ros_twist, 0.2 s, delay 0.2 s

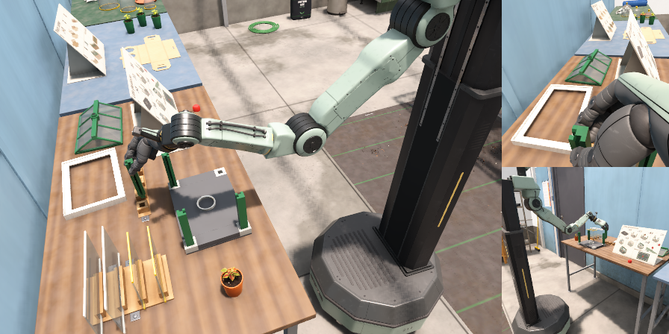R 880 -65 188, 64 3 -77, 5 -100 0, 16, tips 19 37 149, 31 71 151, 8 72 150, -13 51 67. Base. Camera 723 781 857, -16 -72 -67, -96 27 -6

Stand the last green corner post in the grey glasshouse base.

twist: {linear: {x: -0.214, y: 0.002, z: 0.013}, angular: {x: -0.01, y: -0.05, z: -0.03}}
gripper: {position: 0.001}
thumb: {thumb_x: 0.000, thumb_y: 0.000, thumb_z: 0.000}
index: {index_x: 0.000, index_y: 0.000, index_z: 0.000}
middle: {middle_x: 0.000, middle_y: 0.000, middle_z: 0.000}
ring: {ring_x: 0.000, ring_y: 0.000, ring_z: 0.000}
cmd_vel: {linear: {x: 0.000, y: 0.000}, angular: {z: 0.00}}
